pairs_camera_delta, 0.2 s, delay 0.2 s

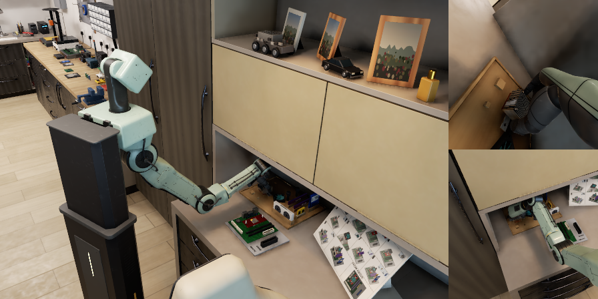R 215 190 1981, 45 67 59, -41 -43 80, 47, tips 20 11 149, 19 102 150, 7 52 89, -13 48 80. Base. Camera 1148, 1 -88 -47

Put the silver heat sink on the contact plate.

position x=+0 y=+0 z=+0 grip=-8 thumb thumb_x=+0 thumb_y=+7 thumb_z=+0 index index_x=+0 index_y=-5 index_z=+0 middle middle_x=+0 middle_y=+0 middle_z=+0 ring ring_x=+0 ring_y=+0 ring_z=+1 | base forward=+0 left=+0 turn_left=+0.0
